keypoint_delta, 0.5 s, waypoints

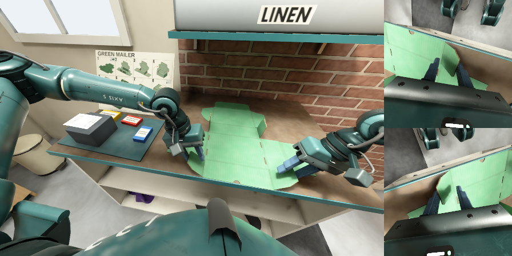R 291 355 197, -35 93 6, -91 -36 19, 40. L 8 357 252, 33 94 -7, -93 34 17, 41. Base. Head 10 42. Camera 406, 0 67 74, 100 0 0

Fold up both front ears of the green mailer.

R472488506458488507486486501 L528488496542489491514486496 B500500500
